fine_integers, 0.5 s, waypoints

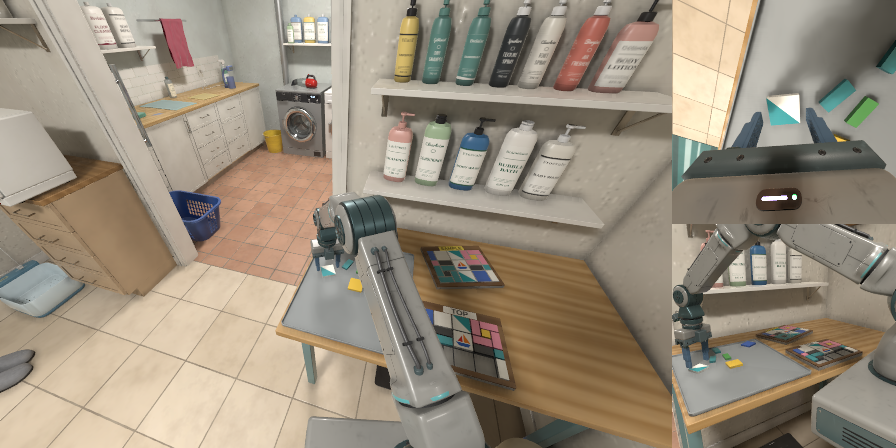R 649 217 40, 0 0 -100, 26 -96 0, 62. Base. Camera 10 155 749, 78 4 -62, 5 -100 0
64903,21661,3986,31126,4161,26,6210,0,0,0

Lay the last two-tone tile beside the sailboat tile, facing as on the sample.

64894,21625,1884,31119,4295,60,6210,-6,-1,2
